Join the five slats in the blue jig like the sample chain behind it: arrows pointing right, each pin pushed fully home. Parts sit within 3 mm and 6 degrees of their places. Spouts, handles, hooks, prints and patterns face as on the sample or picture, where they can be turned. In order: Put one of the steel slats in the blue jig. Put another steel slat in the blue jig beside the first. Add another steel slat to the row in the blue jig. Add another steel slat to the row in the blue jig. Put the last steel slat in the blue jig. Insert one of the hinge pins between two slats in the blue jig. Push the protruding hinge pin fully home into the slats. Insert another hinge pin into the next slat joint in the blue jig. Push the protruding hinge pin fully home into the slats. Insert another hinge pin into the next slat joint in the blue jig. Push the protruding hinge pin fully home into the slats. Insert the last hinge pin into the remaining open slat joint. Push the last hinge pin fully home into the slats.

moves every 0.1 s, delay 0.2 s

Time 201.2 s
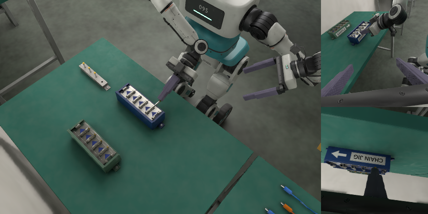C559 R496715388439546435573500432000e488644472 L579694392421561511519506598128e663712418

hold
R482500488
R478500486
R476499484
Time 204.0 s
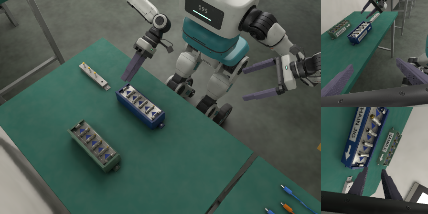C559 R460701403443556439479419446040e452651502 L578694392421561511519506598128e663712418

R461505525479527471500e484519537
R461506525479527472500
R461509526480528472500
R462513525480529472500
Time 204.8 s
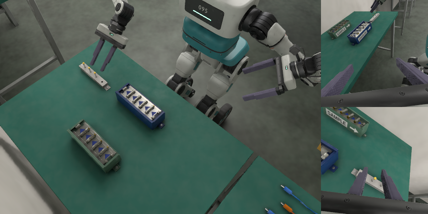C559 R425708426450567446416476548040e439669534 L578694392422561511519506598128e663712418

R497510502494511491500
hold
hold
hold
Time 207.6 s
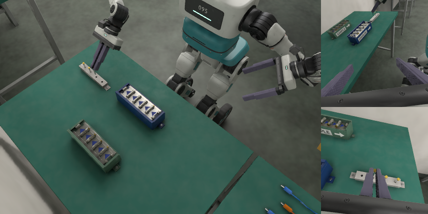C559 R422713429451570448425497566008e439673536 L578694392422561511519506598128e663712417

R539492487523468521500
R539495487524467520500
R540497487523467520500
R540498486522467520500
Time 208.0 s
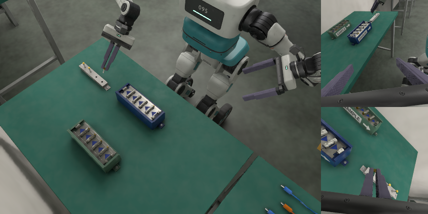C559 R438707423453572449412457521008e441664526 L578694392422561511519506598128e663712418

R540500486522467520500
R539501486522466520500e516480470
R539502486522466520500
R540503486522466519500
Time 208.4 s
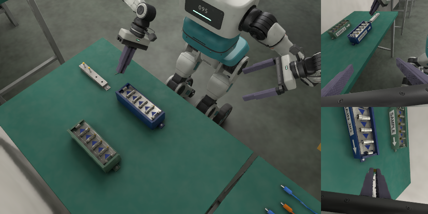C559 R455706417455575452434436462008e445657513 L578694392422561511519506598128e663712418

R539505485521465519500
R538506484521465518500
R538508484521465518500
R537509483521464518500
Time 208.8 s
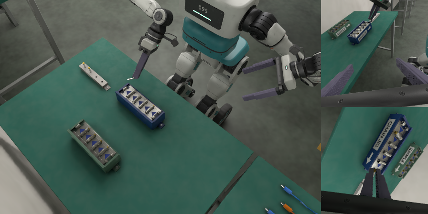C559 R470707412456577454477441422008e454649500 L578694392422561511519506598128e663712418

R533511483520464518500
R527513485519465517500
R519513488516470514500
R511511491512477510500
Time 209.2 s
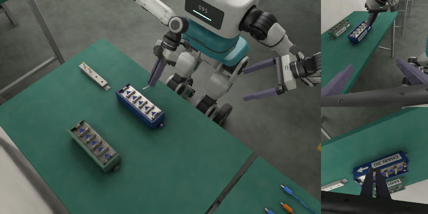C559 R488712404459580457543476413008e465647487 L578694392422561511519506598128e663712418

R505506495506488506500
R501502498502496502500
hold
R500500500500500500500
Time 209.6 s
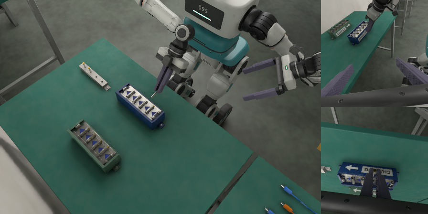C559 R494716400460581458572499431008e470647482 L578694392422561511519506598128e663712418

R499499499
R496497496
R492495493
R490497491
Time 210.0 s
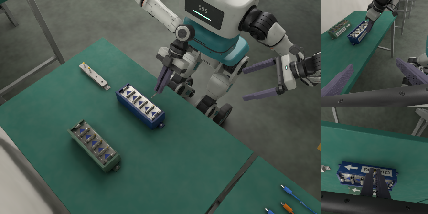C559 R494716399460581458573500431008e470647482 L578694392422561511519506598128e663712418

R490501490500499500500
R491502491
R493502493499500501500
R495503495495500505500
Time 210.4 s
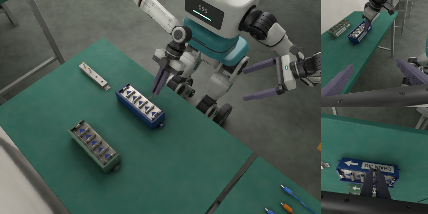C559 R490715396460582458573500431008e470648482 L578694392422561511519506598128e663712418

R495503496492500508500
R492501494495500504500
R488499492500500499500
R488499492501501498500
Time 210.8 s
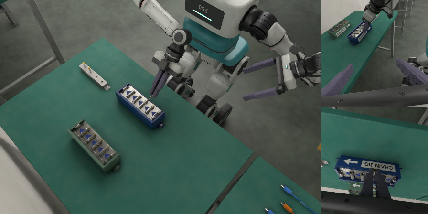C559 R488716394457578455573501432008e470649481 L578694392422561511519506598128e663712418

hold
R489500493498501502500
hold
hold
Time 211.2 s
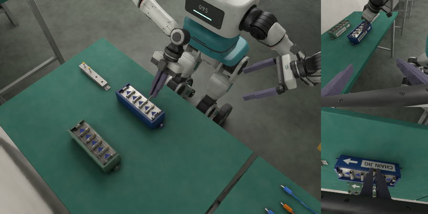C559 R488716394459579455573500432008e470649481 L578694392421561511519506598128e663712418

R488500493498501502500
R488500492
hold
hold
R492500495498501502510
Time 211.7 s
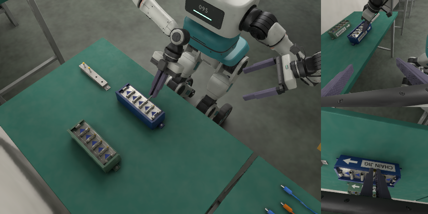C559 R488716394459579455574500432008e469649481 L578694392421561511519506598128e663712418

R496500498498501502507
R497500498
hold
hold
hold
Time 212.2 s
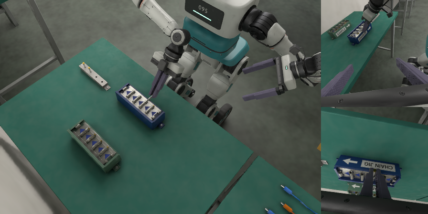C559 R488716394458579455573500432008e470649481 L578694392422561511519506598128e663712418

R501500501
hold
hold
hold
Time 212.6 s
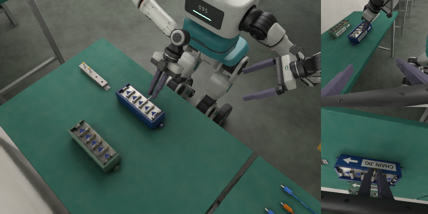C559 R487716393457578454573500432015e470649481 L578694392422561511519506598128e663712418

R506496506495501505500
R512493511490501509485
R510494508489500510500
R502499502490501510500
R499500499490501510500
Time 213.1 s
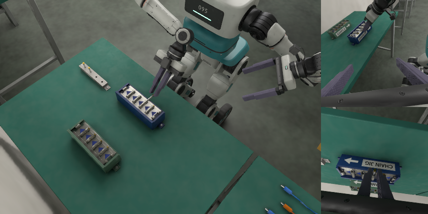C559 R490715396452571449573500431015e471647481 L578694392422561511519506598128e663712418

R499500499490500510500
R499499499490500510500
R499500499491500509500
R500500499494500505500
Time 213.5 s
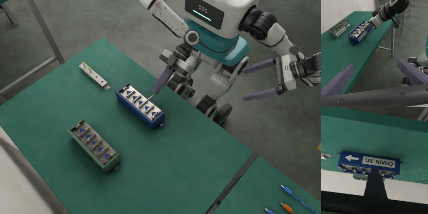C559 R490714396442555440572500431000e475646479 L578694392422561511519506598128e663712418

hold
hold
R496500497
R493500494
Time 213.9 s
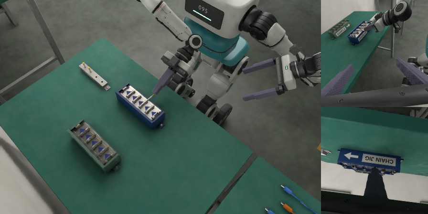C559 R490714396438544435572500431000e478647476 L578694392422561511519506598128e663712418

R491501494
R490501494500500501500
R486501491
R482502489
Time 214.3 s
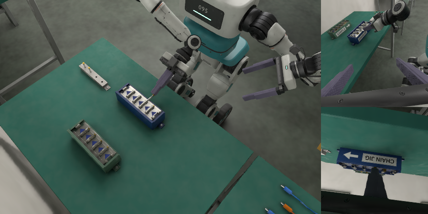C559 R489714395438544435572500431000e478647476 L578694392422561511519506598128e663712418

R482501489
hold
hold
hold
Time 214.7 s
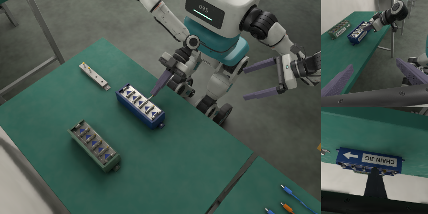C559 R488715394439545435573501432000e477647477 L579694392421561511519506598128e663712418

R481500487
R478501484
R476501482
R476500481
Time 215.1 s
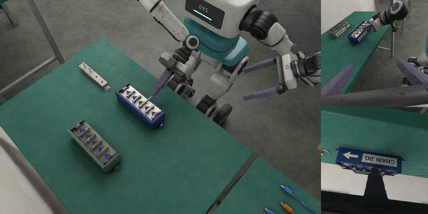C559 R488715394439546435573501432000e477647477 L579694392421561511519506598128e663712418

R474500480
R474502481
R475502483
R477503486
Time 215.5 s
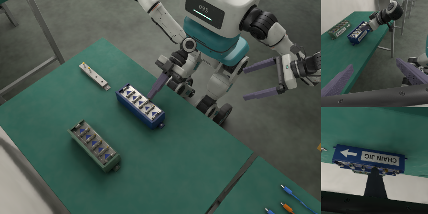C559 R485715390439546435573501432000e476648477 L579694392421561511519506598128e663712418

R479503488
hold
hold
R492500498
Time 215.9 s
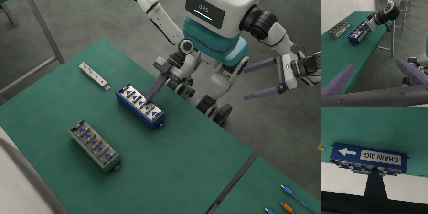C559 R482715388440546435574500432000e475649477 L579694392421561511519506598128e663712418

R503496506497503500500
R502488509492507493500
R494479512486511484500
R478477516481516476500
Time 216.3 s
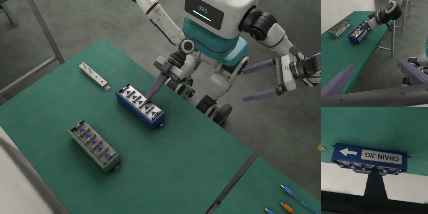C559 R482714389438545435572499431000e476648477 L578695391422561511519506598128e663712417

R468480521478520470540
R463485525476522468500
R461489526476523469500
R460493526477524470500e467515540
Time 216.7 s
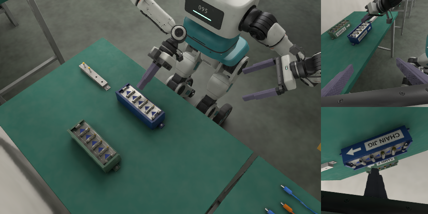C559 R473704397440549437541452422000e464648487 L578694392422561511519506598128e663712418

R460495526477524470500e472515541
R460498526477525470500
R460499526477525470500
R460501526477526471500
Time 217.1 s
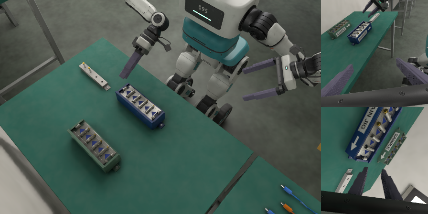C559 R458702407442554440493423437040e449654505 L578694392421561511519506598128e663712418

R460502526478527471500
R460504526478528471500
R460506526479528472500
R461509526479528473500e496515535
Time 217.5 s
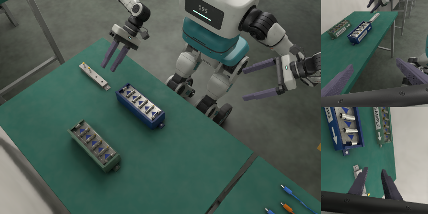C559 R438702420445561443434426485040e441664523 L578694392421561511519506598128e663712418

R462512525479529473500
R466516522479530473500
R472520518481530474500
R482520512484525478500
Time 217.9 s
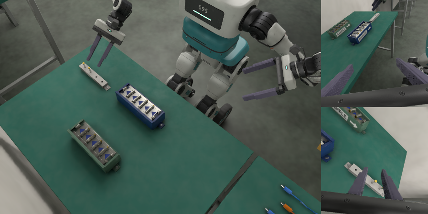C559 R421706431447566446415463538040e439672539 L578694392422561511519506598128e663712418

R491517506488519484500
R496510502494511492500
R499503500498503498500
hold
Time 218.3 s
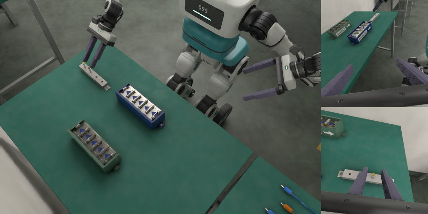C559 R414714436450570449427497568040e439678544 L578694392422561511519506598128e663712418

hold
R501506500500500500482
R501512500
R500514500
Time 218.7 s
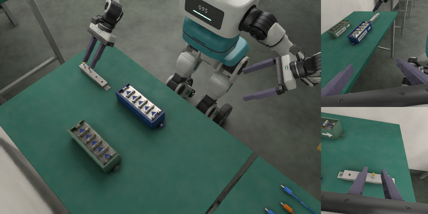C559 R414714436449569449429500570040e439678544 L578694392422561511519506598128e663712418

R500512500501500500500
R500510500
R500507500
R500503500
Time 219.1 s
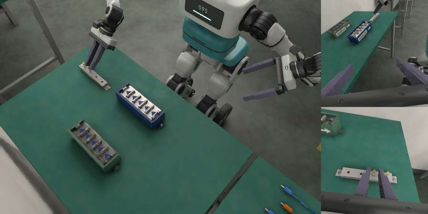C559 R414720436449570449429500570023e439680544 L578694392422561511519506598128e663712418

hold
R500500500500500500478
hold
hold
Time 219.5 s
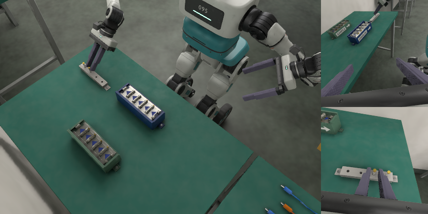C559 R414721436450570449429499570022e439681544 L578694392422561511519506598128e663712418

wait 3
R500495500
R500489500e499491500
R500481500e500488501
R502476500501499501500e500491498
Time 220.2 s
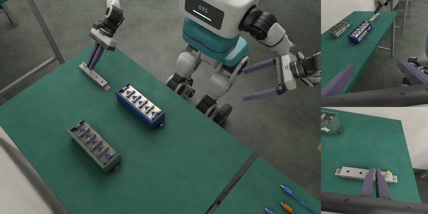C559 R414721436450570450429499570008e439681544 L578694392422561511519506598128e663712418

R509478497506492505500
R518485493513483511500
R528488489519475516500
R536490487522470519500
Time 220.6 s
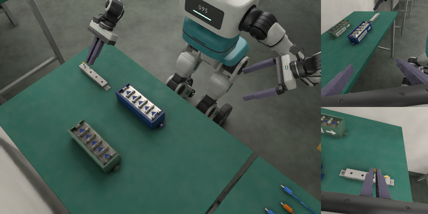C559 R417711435450570450423491564008e439676543 L578694392422561511519506598128e663712418

R539492487523468520500
R540494487524467520500
R540497486524467520500e504480473
R540499486523466520500e507479471
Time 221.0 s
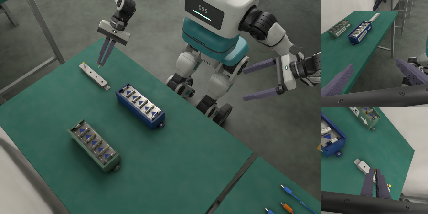C559 R432707430452573451413453516008e439670534 L578694392422561511519506598128e663712418

R540500486522466519500
R540501486522466519500
R540502485523465519500
R540503485522465519500
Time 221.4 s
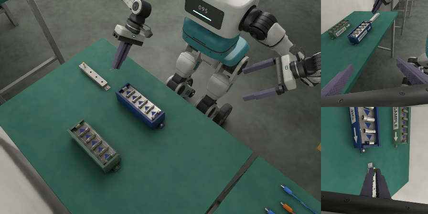C559 R448706424454575453433435463008e442662521 L578694392422561511519506598128e663712418

R539505485522465518500
R539506485521465518500
R538508483521464518500
R537510483521464518500
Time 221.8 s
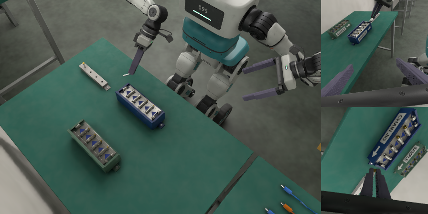C559 R467708417456578455491447416008e448655507 L578694392422561511519506598128e663712418

R533511483520464518500
R528512484519464517500
R519513487516470514500
R511511490512477510500
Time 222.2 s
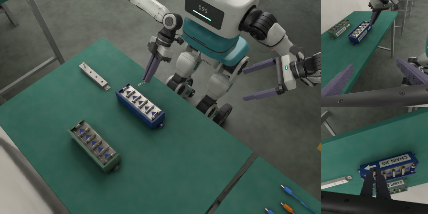C559 R482713410458580457549480415008e457651494 L578694392422561511519506598128e663712418

R505507495507487506500
hold
hold
hold
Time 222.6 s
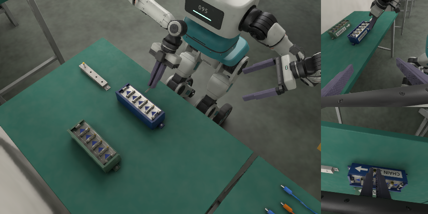C559 R487717406460581458573500431008e462651488 L578694392422561511519506598128e663712418

R495497496
R491494492500499500500
R489496490
R490500490
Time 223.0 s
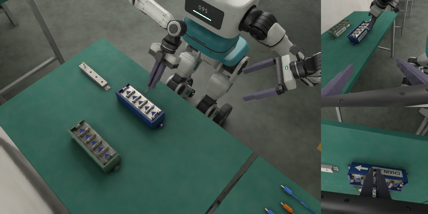C559 R486716406460581458572500431008e462651488 L578694392422561511519506598128e663712418

R492502491
R494502493499500501500
R495503496495500504500
R494503496492500507500
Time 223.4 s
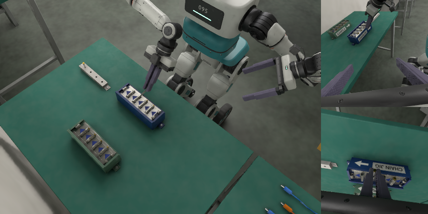C559 R482716401460581458573500432008e462652488 L578694392422561511519506598128e663712418

R490501494
R487499492500501500500
R487499492501501499500
hold
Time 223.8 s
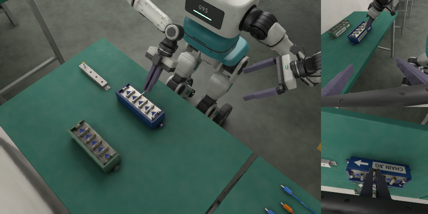C559 R481717401457577453574500432008e462652488 L578694392421561511519506598128e663712418

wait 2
R493500496498501502510
R496500498498501502507
R497500498
hold
